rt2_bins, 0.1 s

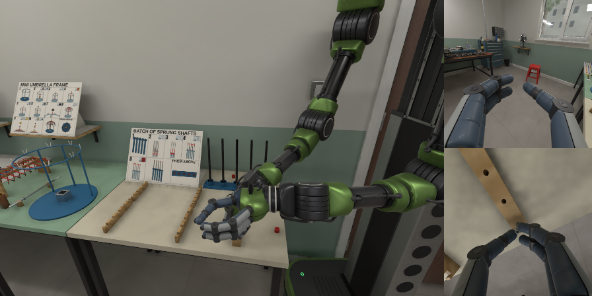R 526 84 773, 0 0 -100, -82 57 0, 1, tips 0 -10 145, 12 9 147, -12 8 147. L 604 332 1045, 87 49 -8, 49 -87 -3, 16, tips 0 17 146, 12 -16 147, -12 -16 146. Base. Camera 562 679 1364, 1 -92 -40, -100 -1 -2

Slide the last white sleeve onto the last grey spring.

0 125 122 138 128 128 128 255 128 130 127 128 126 127 128 128 128 128 128 128 128 128 128 222 128 128 128 128 128 128 128 128 128 128 128 128
